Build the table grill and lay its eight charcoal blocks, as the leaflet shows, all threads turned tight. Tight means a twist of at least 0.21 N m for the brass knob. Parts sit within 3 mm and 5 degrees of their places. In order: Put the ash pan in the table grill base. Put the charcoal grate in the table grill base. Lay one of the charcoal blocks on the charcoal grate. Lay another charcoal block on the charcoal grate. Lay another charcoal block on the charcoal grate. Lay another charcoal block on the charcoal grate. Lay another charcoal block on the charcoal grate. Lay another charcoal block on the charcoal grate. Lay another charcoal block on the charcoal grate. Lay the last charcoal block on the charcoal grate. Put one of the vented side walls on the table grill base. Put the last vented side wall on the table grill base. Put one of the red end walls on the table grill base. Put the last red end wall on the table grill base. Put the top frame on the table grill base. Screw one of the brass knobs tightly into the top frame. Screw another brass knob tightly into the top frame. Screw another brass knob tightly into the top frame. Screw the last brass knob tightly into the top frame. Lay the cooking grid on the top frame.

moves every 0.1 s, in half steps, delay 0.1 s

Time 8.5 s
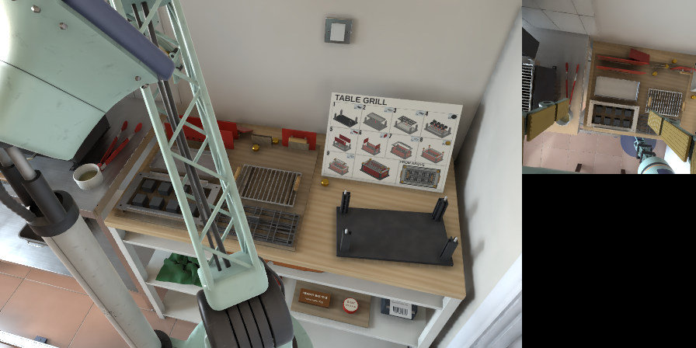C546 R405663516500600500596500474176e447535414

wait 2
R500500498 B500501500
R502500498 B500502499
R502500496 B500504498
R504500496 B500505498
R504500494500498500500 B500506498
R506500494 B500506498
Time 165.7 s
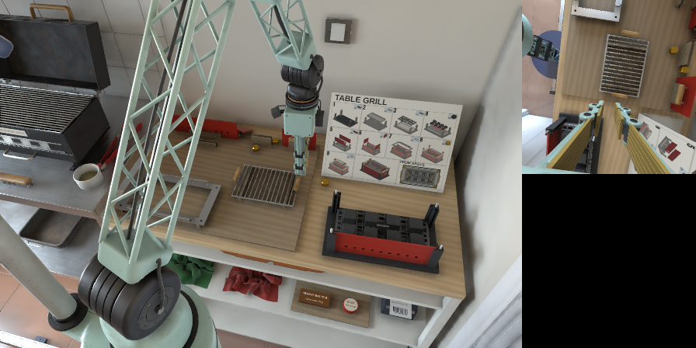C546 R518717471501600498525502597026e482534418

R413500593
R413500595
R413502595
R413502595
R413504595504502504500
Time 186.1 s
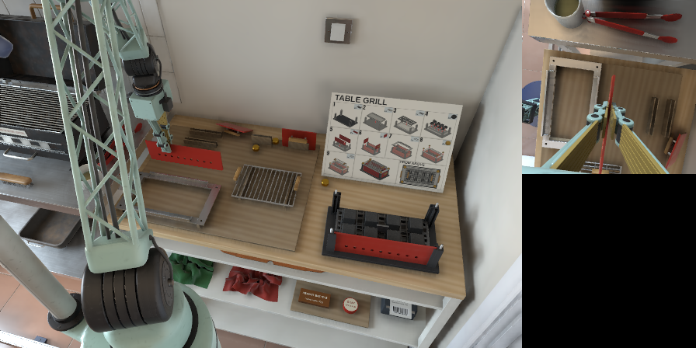C546 R406724506500600501527499596004e414542444

R597446441
R605454445494498498500
R611462450
R613468452496500496500
R615472452
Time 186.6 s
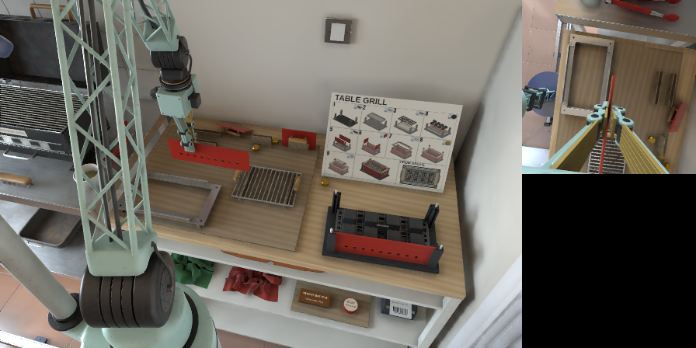C546 R433712492497600501526499597004e430529427

R615476454
R617478456496498496500
R619480458
R621482458
R621486460
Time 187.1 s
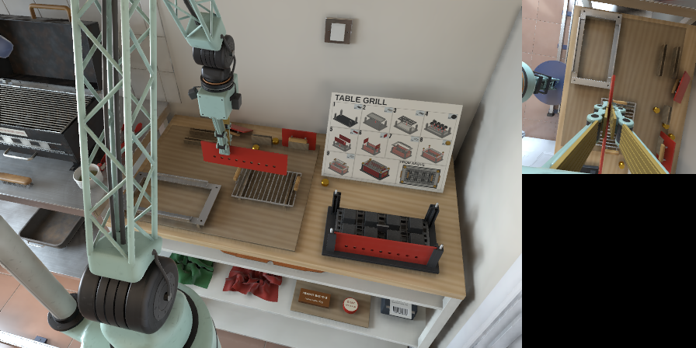C546 R464706480496600502525499597004e447524416

R621488460
R623488462
R623490462498498494500
R621492462
R623492464
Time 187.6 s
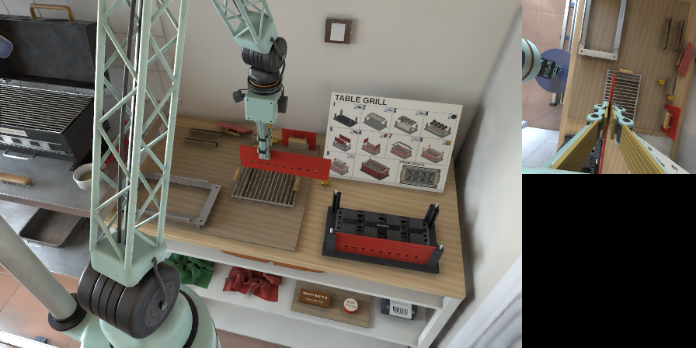C546 R495703469496600502524499597004e464523408

R624494466
R623496464
R625498464498500496500
R622500466
R624502466
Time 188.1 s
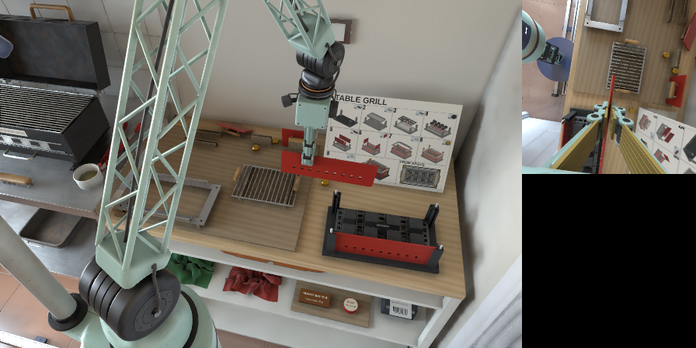C546 R528701460495600502524500597004e480525403

R624504466498498494500
R626504468
R626508468
R624510468
R618512470498500494500
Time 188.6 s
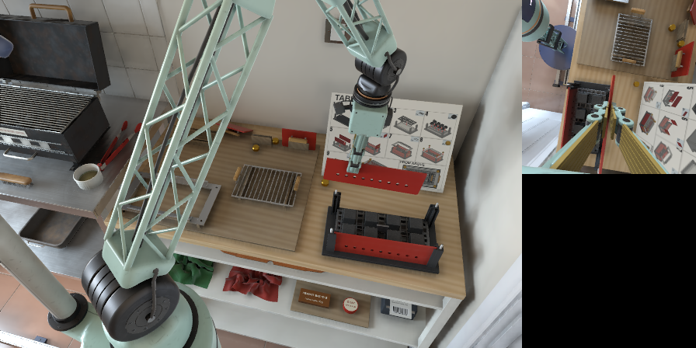C546 R560703451494600501523500597004e499532399

R610516474
R592520477
R570524483
R542528491
R520532496
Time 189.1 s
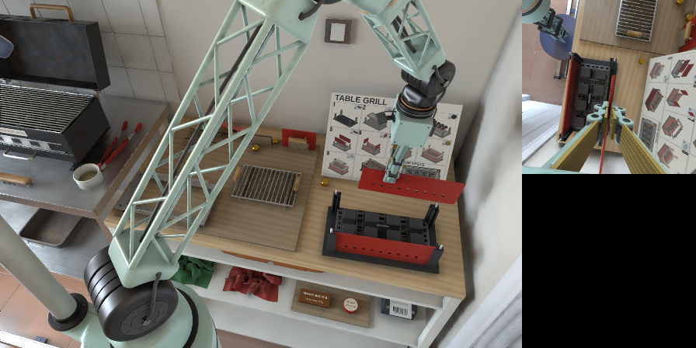C546 R584708445495600501523500597004e515542398

R506526500
R500518502
R500512502
hold
hold
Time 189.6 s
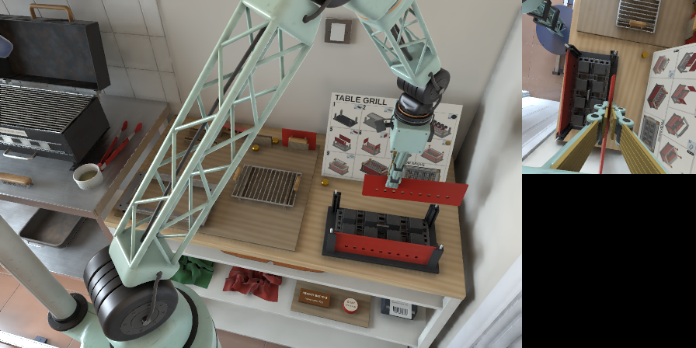C546 R585713445499600500523500597004e517544399

hold
hold
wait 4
R500504500
R500508500502498504500
R500512500
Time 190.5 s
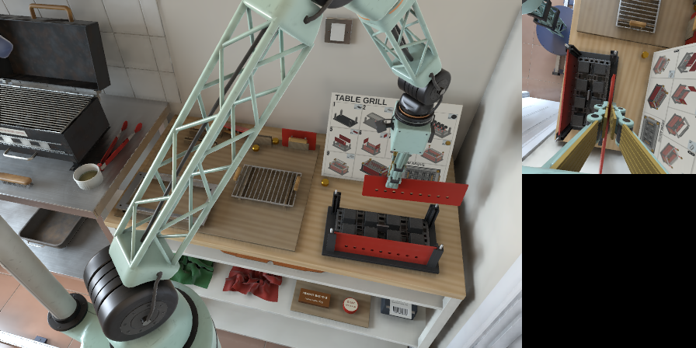C546 R585713445498600501523500597004e518544399

R500514500
R500512500500500504500
R500512500
R502510500
R504506500
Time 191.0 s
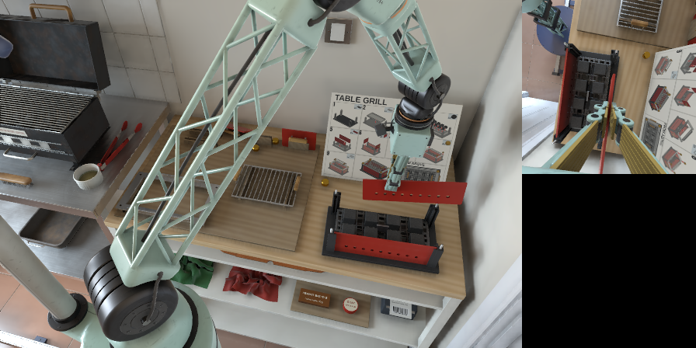C546 R585716445497600500522500598005e519546400

R506504498
R504506498
R502506500
R502506500
R502508500
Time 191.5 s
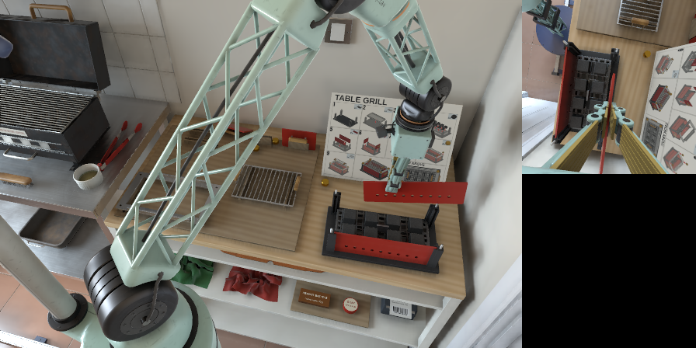C546 R586717445497600501522500598004e520546400

R500508500500500500500
R498508502
R496508502500500500500
R496508500500500500500
hold
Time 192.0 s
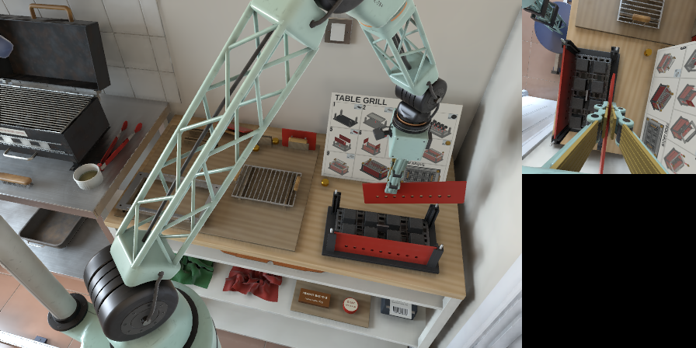C546 R585719445500600500522500598004e520547401

hold
hold
hold
R500502500
R500506500
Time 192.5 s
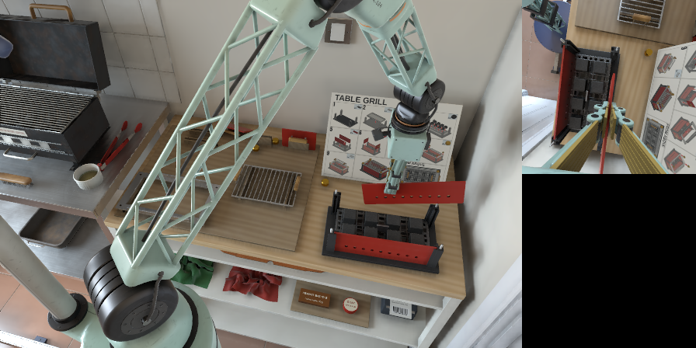C546 R585719445500600500522500598004e520547401

R500510500
R500512500
R502512500
R502512500
R502512500
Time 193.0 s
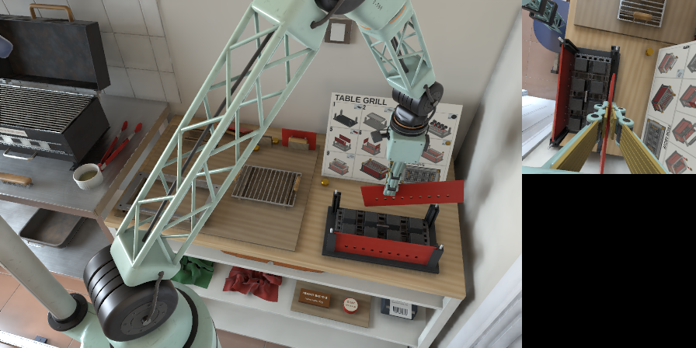C546 R585722445500600500522500598005e521548402

R502512500
R502510500
R502510500
R502510500
R502512500
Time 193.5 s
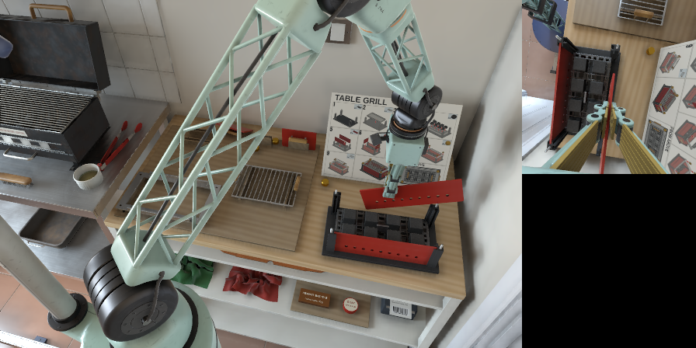C546 R585724445500600500522500598005e522549403

R502512498
R502512498
R502512500
R502512500
R502510500
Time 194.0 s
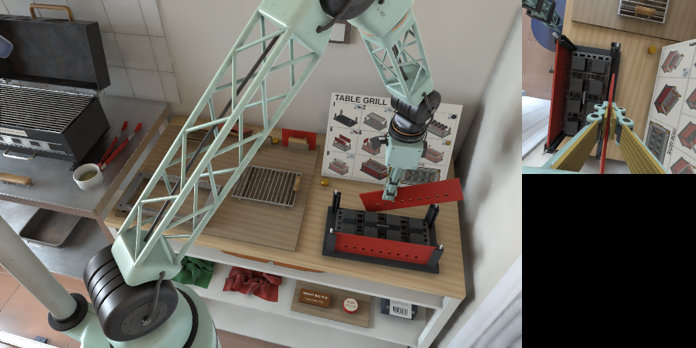C546 R585727445500600500522500597005e523550404

R502510500
R500512500
R500512498
R500512498
R500512500
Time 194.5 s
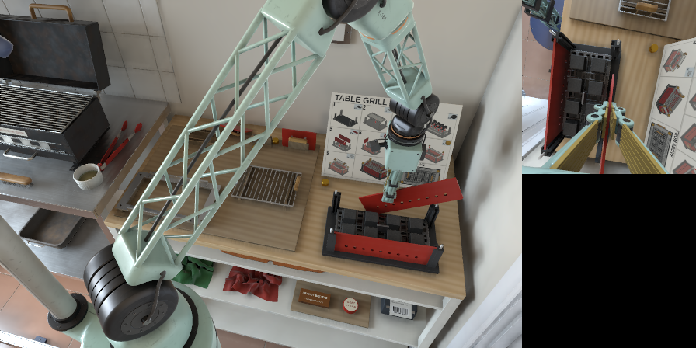C546 R585730445500600500522500598005e524552405

R500512500
R500510500
R500512500
R500516500
R500498500500500500500
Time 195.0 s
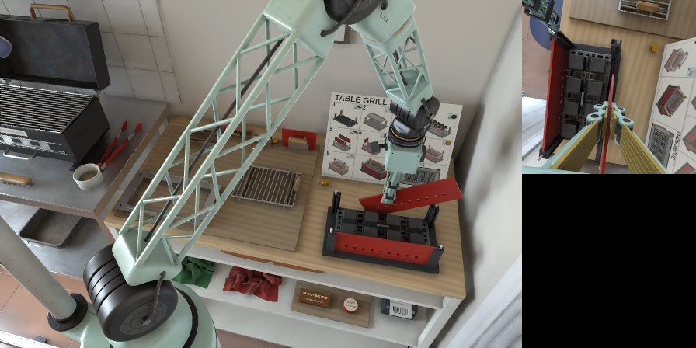C546 R585731445500600500522500597004e525553405

hold
hold
R502500500
hold
hold
R502484500500500500500
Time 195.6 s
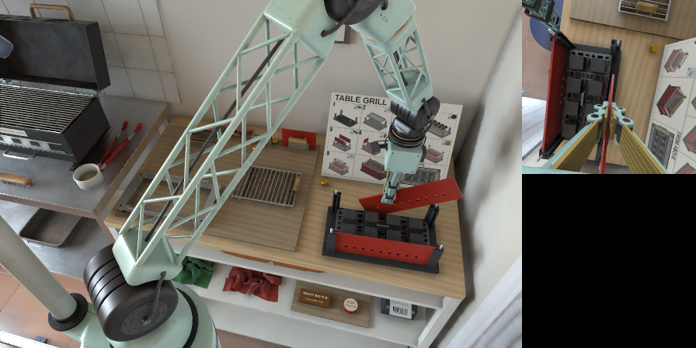C546 R585731445499600500522500597004e525553405

R500470500
R500462500
R500464500
R500464500
R500462500
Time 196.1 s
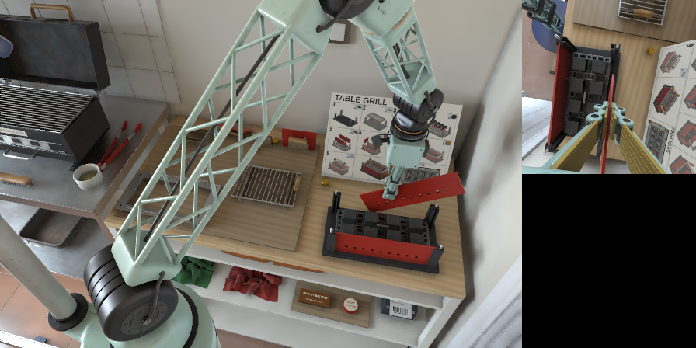C546 R585724445499600501522500597004e522549403

R500462500
R500464500
R502464500
R502464500
R500464500
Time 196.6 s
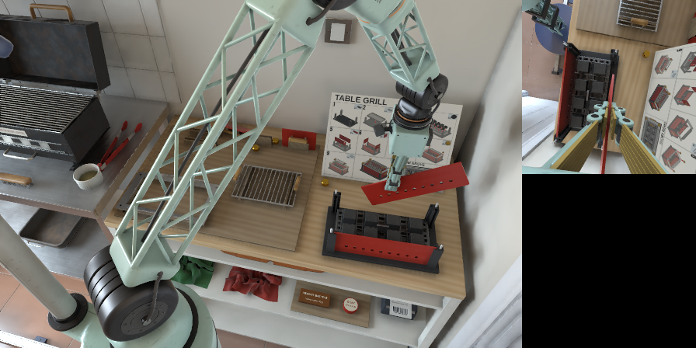C546 R585715445499600501522500597004e518545400

R498464500
R500466500
R502468500
R500474500
R500480500
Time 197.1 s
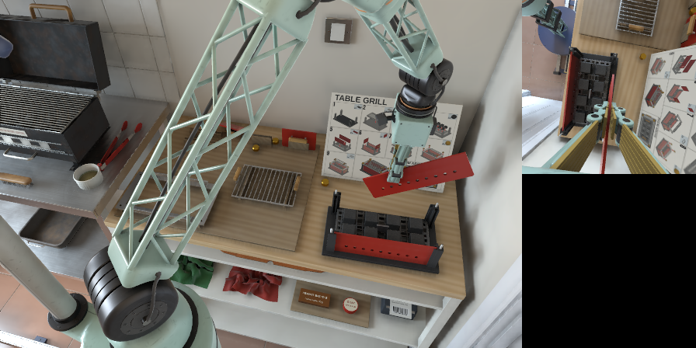C546 R585706445499600501522500597004e514540397

hold
R500496500
R500498500
hold
R500494500
R500480500
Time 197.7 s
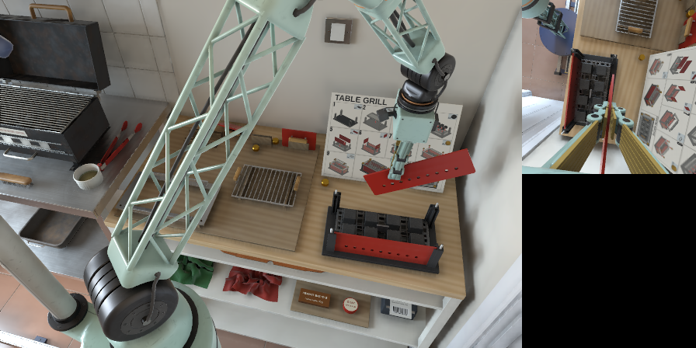C546 R585704445499600500522500597004e513540397

R498464500
R484464504
R468474514
R440484525
R416484533
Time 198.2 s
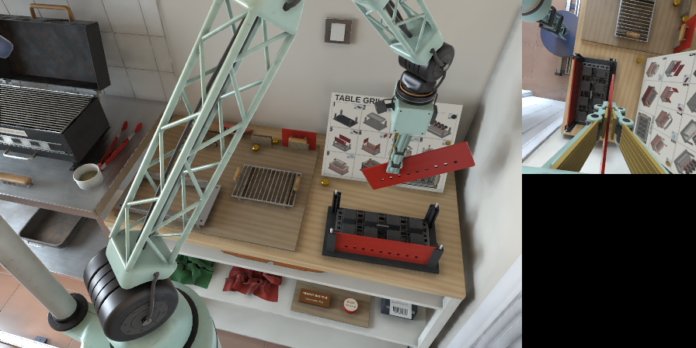C546 R582697446499600501522499597004e508536395

R393486541
R385490544
R381494544
R383496544500502504500
R383498544
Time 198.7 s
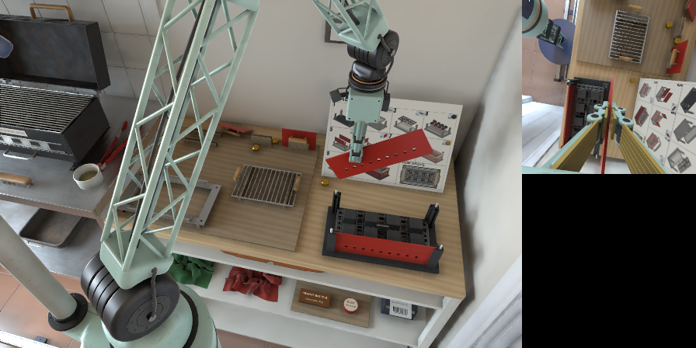C546 R555695457501600500522500597004e491528399

R383500546
R383502544
R383504544
R383504546
R381504546502502502500
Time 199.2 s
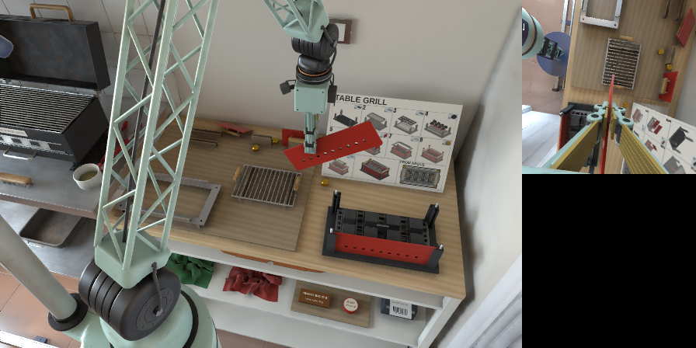C546 R523696468501600500523500597004e475524404

R383506546
R381510544
R383512544
R383514544
R383514546500502504500
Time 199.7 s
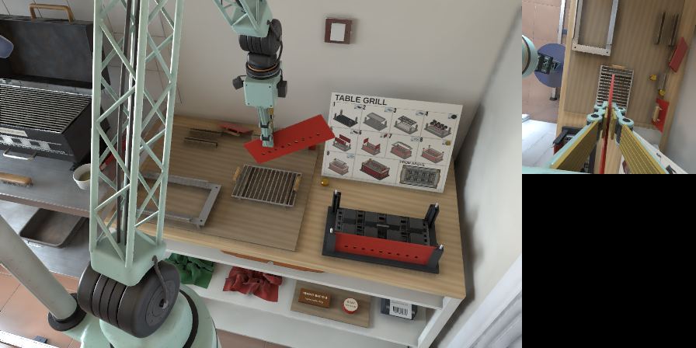C546 R492698480502600500524500597004e460523411

R383518546
R383520546
R383522546
R385524544
R387530544
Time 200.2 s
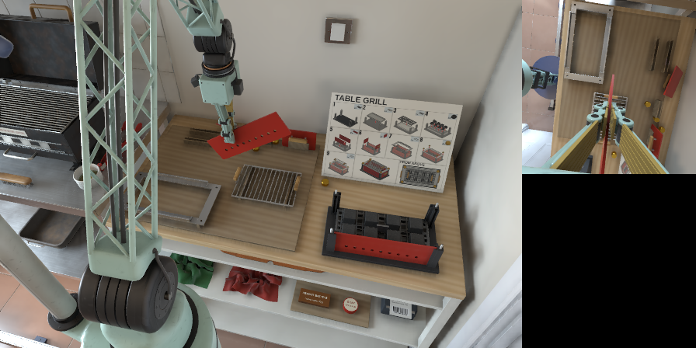C546 R461703492502600499525501597004e445526421

R387536544502502504500
R389542544
R393550543
R401556539
R420562533
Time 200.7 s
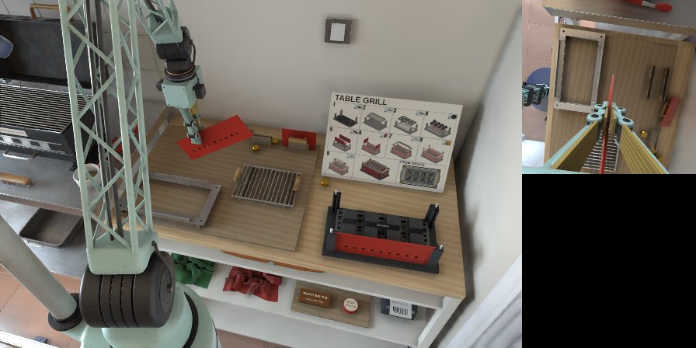C546 R432714503502600499526501597004e429534434

R440562525
R464556514
R482544508
R494530504
R500518502
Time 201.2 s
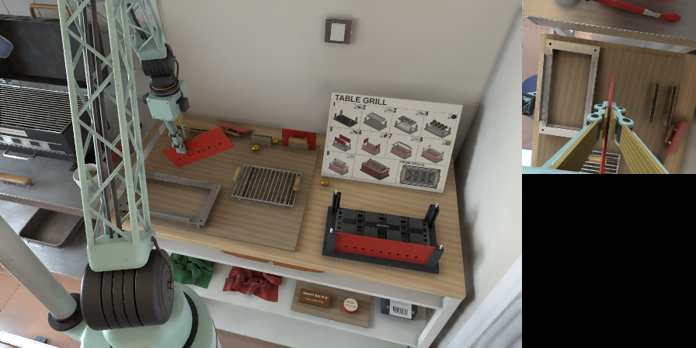C546 R417729508500600500526500597004e421544447

R500508500
hold
hold
R502498500500500498500
hold
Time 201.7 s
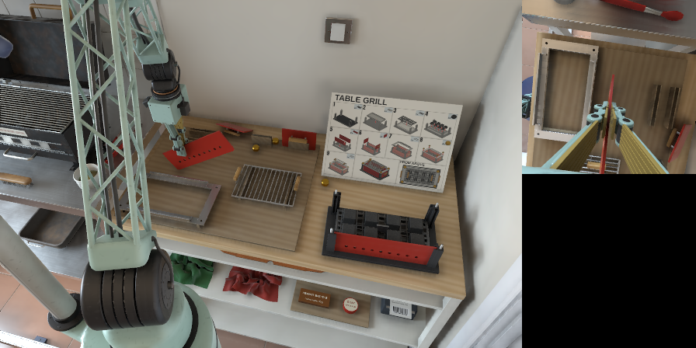C546 R417731509500600500526500597004e421545449

R500498500
hold
R500502500
R500506500
R500508500
R500508500
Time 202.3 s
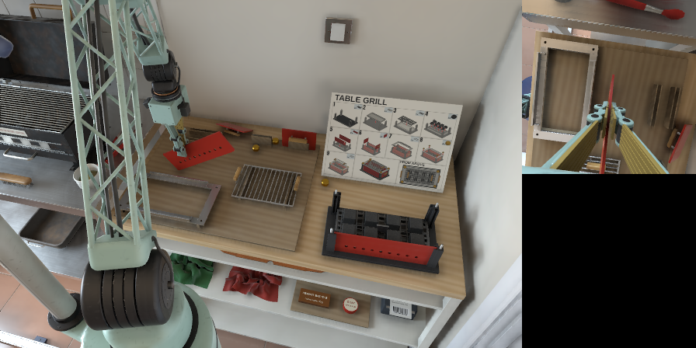C546 R417733509500600500526500597004e421546449

R500508500
R500514500
R500498500
hold
hold
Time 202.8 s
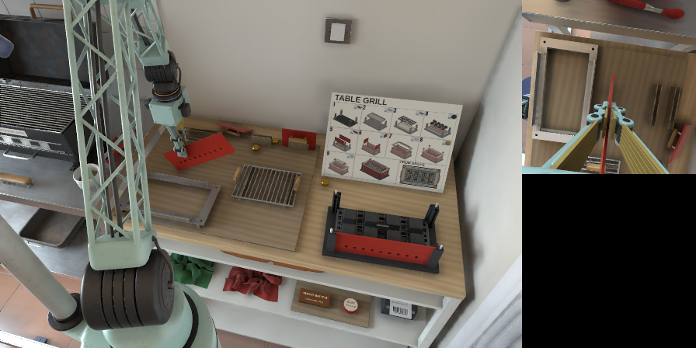C546 R417733509500600500526500596004e422546449

hold
hold
hold
hold
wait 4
R496494500502500504500
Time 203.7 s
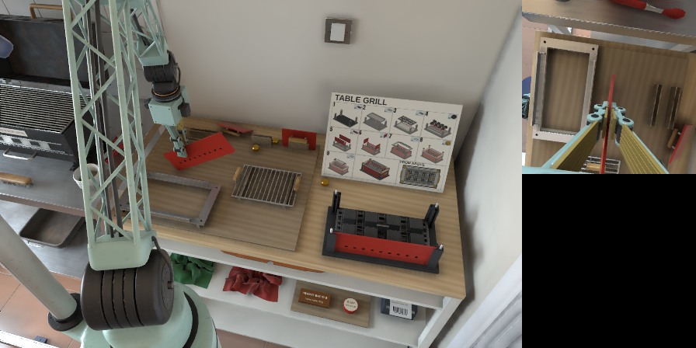C546 R417733509500600500526500597004e421546450

R494490500502500510500
R494492502504500516500
R494496504506500520500
R494502504506500520500
R492506502506500520500
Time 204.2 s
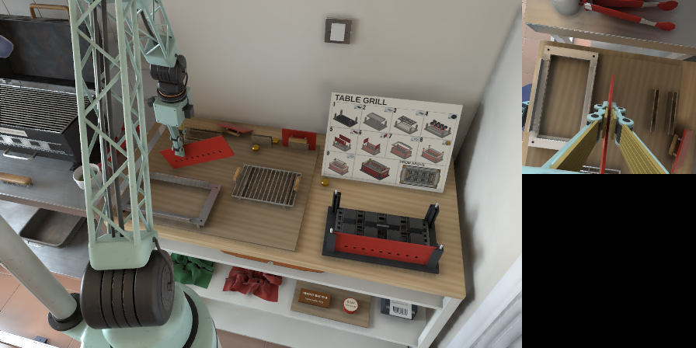C546 R415732509488599504526500597004e426545449

R490512502506500522500
R490512504506500524500
R490512506506500526500
R490516504506500526500
R488518504508500524500
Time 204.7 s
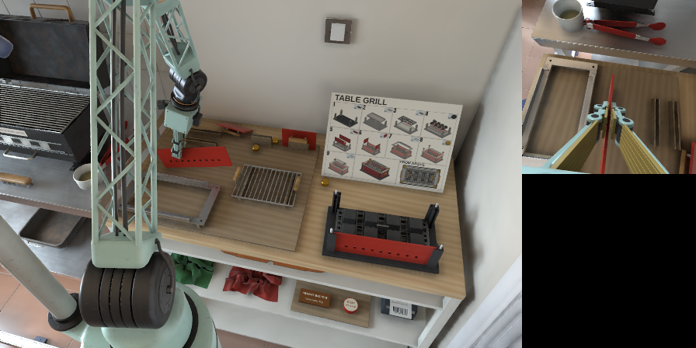C546 R412736510468594508526501597004e435548452

R488518504508502524500
R488518504506502522500
R492514506506500518500
R494506502504500510500
hold
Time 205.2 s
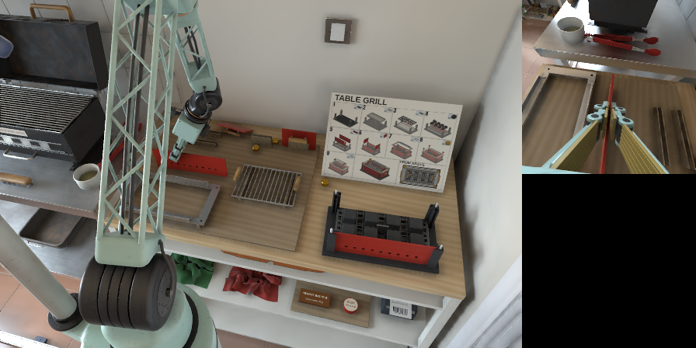C546 R409740511451586513526500597004e445556459

R500498500500500500500
hold
hold
R500500498
R500504498
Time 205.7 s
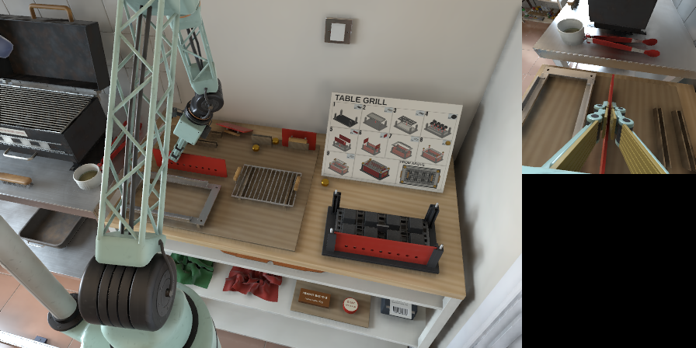C546 R409740511450585514526500596004e446557460

R500508500
R500508500
R500508500
R500498500500500500500
hold
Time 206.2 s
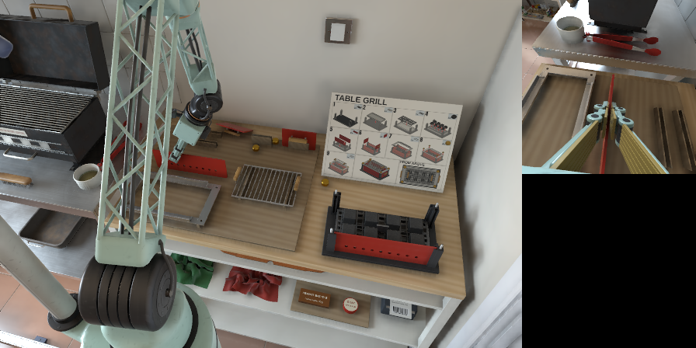C546 R409741511451586514526500596004e445558460

hold
hold
hold
hold
R500500500500500502500
R500504500500500502510
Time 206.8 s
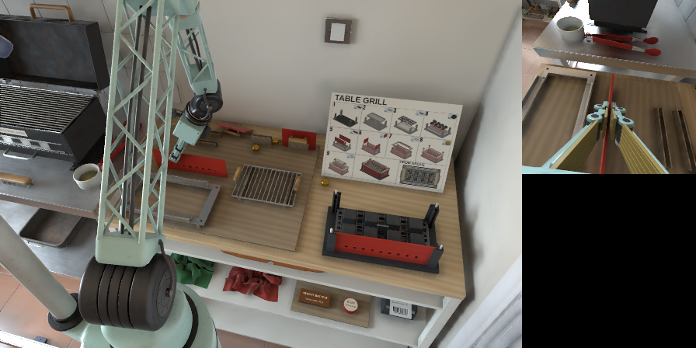C546 R409741511450586514526500597004e445557460

R500504500500500502508
hold
hold
hold
hold
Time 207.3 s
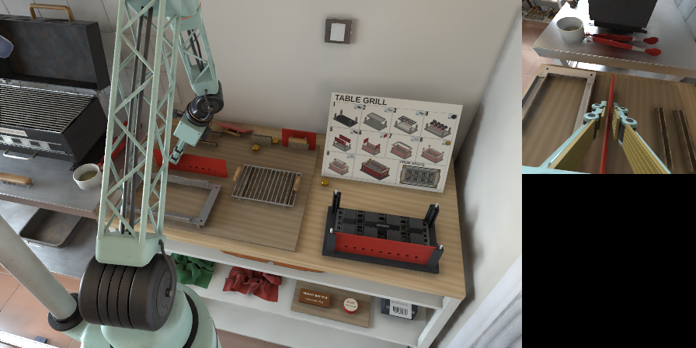C546 R409742511450585513526500596014e446558461

hold
hold
R508498498494498494500
R514498494488496486500
R518498494486496480500
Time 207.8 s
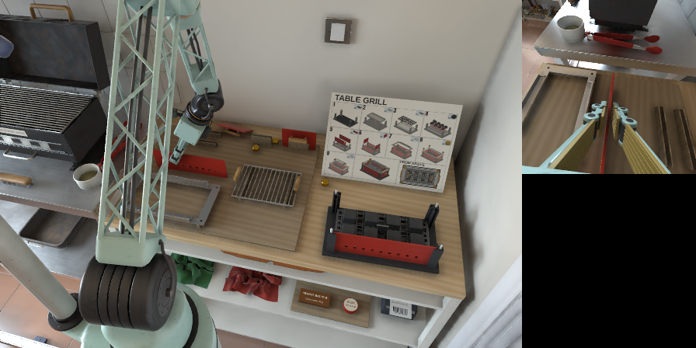C546 R410742511452587511526502597014e446558461

R518500494486498478500
R518498496488498478500
R518496496490498476500
R518498496492498474500
R518498496494498474500
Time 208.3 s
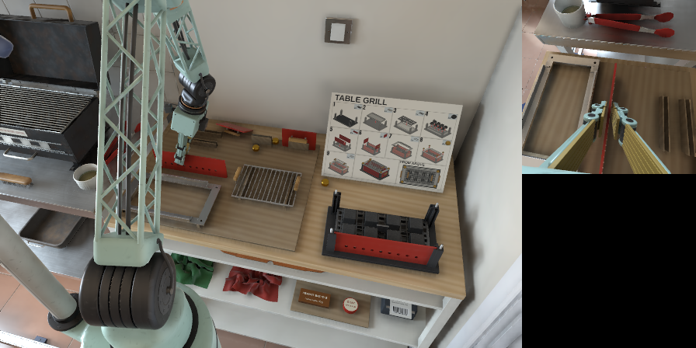C546 R415741509468595501525507597014e439555458

R518498496494500474500
R518498494496500472500
R518498494500500472500
R518498494502500472500
R518496496502500476500
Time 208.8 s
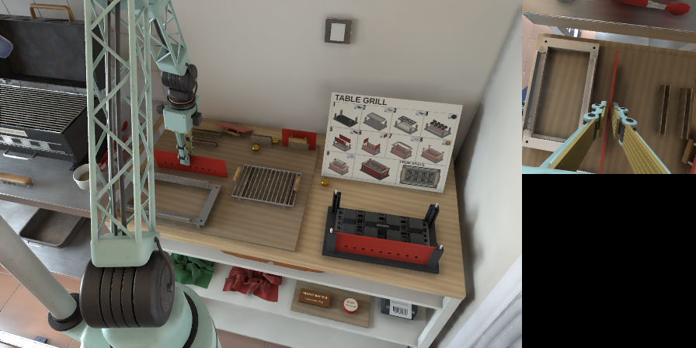C546 R420741508489599499526504597014e430552456

R512498498502500482500
hold
R502498498500500494500
hold
R500500500500500498486
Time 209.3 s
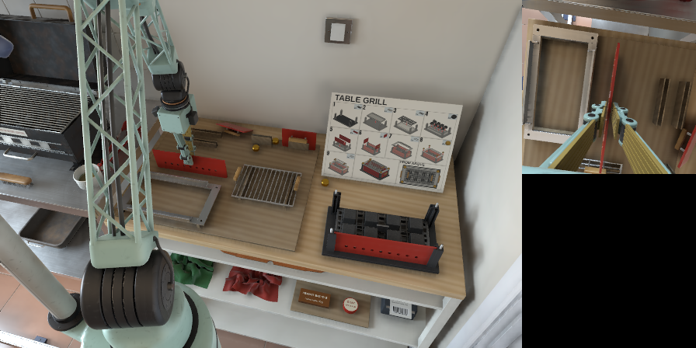C546 R422740507499600500526500597014e425550454

hold
hold
hold
hold
hold
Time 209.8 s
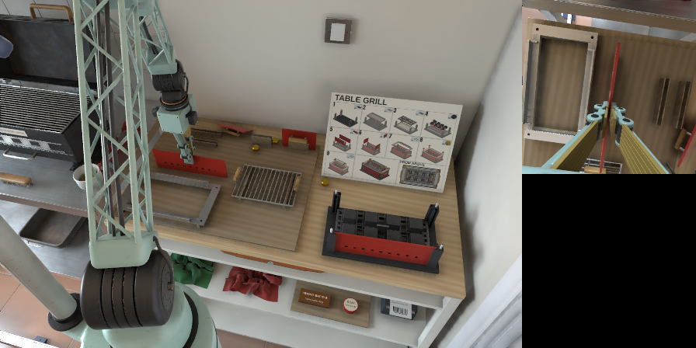C546 R422740507500600500526500597004e424550454

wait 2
R500472500
R502444498
R518416492
R538408487
R568412475
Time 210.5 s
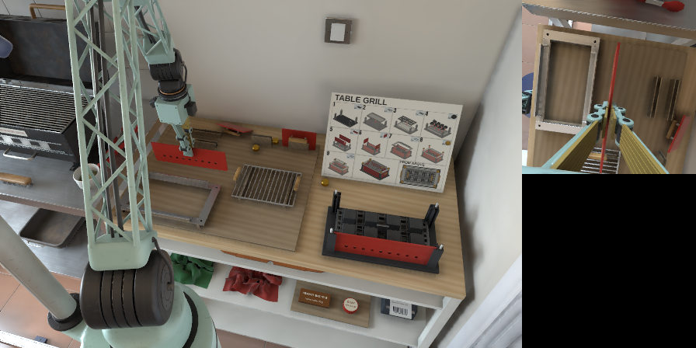C546 R424728507500600501526499597004e425544447

R592426465
R609444459
R615454456498500500500
R617462454
R619468454
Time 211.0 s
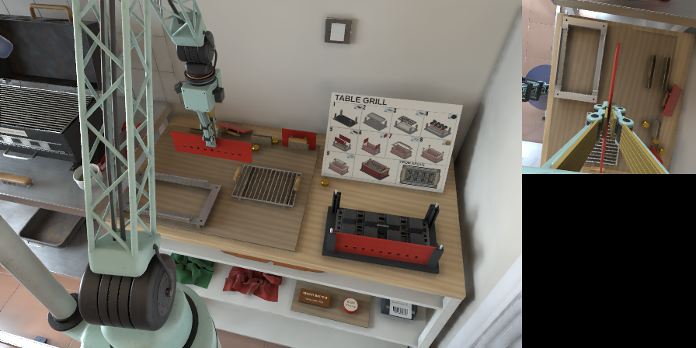C546 R450711496498600501526500597004e440531430

R619472456498500496500
R621476454498498496500
R621482454
R623482452
R623486454498500496500
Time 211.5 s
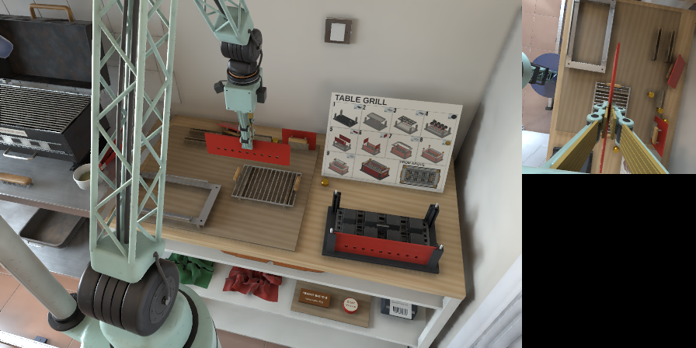C546 R482705484497600501524499597004e457526418

R623488454
R623490454498500496500
R623492452498500496500
R621494452
R623496454498498496500
